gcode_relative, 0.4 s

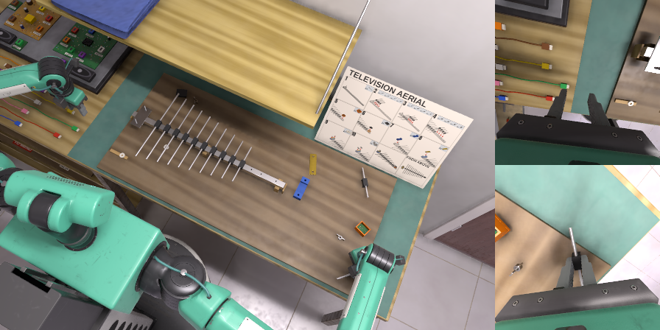R 366 -675 31, -1 1 -100, -70 -71 0, 15. L 412 382 122, 1 0 -100, 1 -100 0, 40. Base. Camera 8 -413 1343, 37 15 -92, 45 -89 4

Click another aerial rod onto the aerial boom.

T1 G91 G1 X5.6 Y15.6 Z39.2 A0.3 B0.4 C1.5 S0.0
